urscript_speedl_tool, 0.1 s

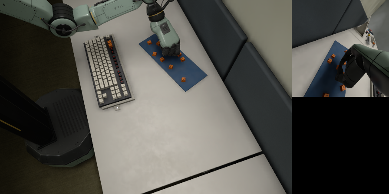R 63 779 608, 0 100 0, 52 0 -86, 1, tips 22 41 128, 24 70 131, 8 52 80, -13 49 72. Camera 1620, -5 90 44, 100 5 0

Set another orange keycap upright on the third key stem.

speedl(in_tool([-0.101, -0.085, -0.044, 0.00, 0.01, -0.61]), a=5)
rq_move(255)
set_thumb([0.000, 0.000, 0.000])
set_index([0.000, 0.000, 0.000])
set_middle([0.000, 0.000, 0.000])
set_ring([0.000, 0.001, -0.010])
